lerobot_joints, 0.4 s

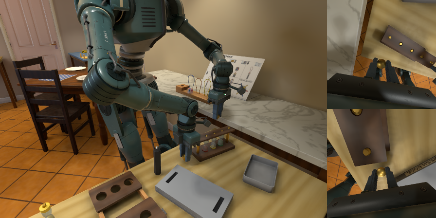R joints 45 36 -95 96 -133 66 11, 337 -149 29, 1 -1 -100, 87 -49 1, 24. L joints 49 25 -79 95 -127 86 52, 393 71 126, -1 1 -100, -29 -96 0, 24. Torso joints 464. Base. Camera 550 -672 483, -46 79 -41, 86 51 -1
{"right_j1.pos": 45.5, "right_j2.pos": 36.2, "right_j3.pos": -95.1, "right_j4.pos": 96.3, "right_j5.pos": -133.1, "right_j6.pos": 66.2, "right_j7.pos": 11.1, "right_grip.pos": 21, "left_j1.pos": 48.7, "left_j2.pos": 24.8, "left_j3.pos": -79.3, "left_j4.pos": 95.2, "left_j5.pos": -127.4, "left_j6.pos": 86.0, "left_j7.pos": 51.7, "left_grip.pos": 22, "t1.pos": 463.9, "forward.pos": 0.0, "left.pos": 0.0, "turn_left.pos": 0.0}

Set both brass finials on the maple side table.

{"right_j1.pos": 45.5, "right_j2.pos": 36.2, "right_j3.pos": -95.1, "right_j4.pos": 96.3, "right_j5.pos": -133.1, "right_j6.pos": 66.2, "right_j7.pos": 11.1, "right_grip.pos": 0, "left_j1.pos": 45.6, "left_j2.pos": 23.9, "left_j3.pos": -84.4, "left_j4.pos": 89.1, "left_j5.pos": -130.6, "left_j6.pos": 77.6, "left_j7.pos": 38.7, "left_grip.pos": 0, "t1.pos": 463.9, "forward.pos": 0.0, "left.pos": 0.0, "turn_left.pos": 0.0}
